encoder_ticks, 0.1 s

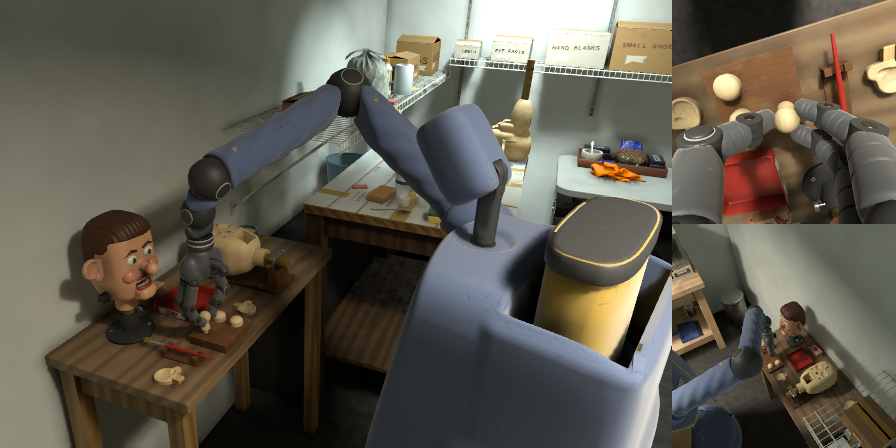R joints 122 9 -111 106 -66 26 100, 663 120 79, 0 0 -100, 4 100 0, 17, tips 0 -20 176, 15 20 178, -15 18 177. Torso joints 460. Base. Camera -248 813 813, 55 -73 -41, -79 -61 3
3435,2145,783,3252,1300,2339,3181,17,0,-20,176,15,20,178,-15,18,177,460,0,0,2048

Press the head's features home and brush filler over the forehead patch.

3449,2154,784,3247,1293,2356,3166,2,0,3,165,15,1,170,-15,2,170,460,0,0,2048
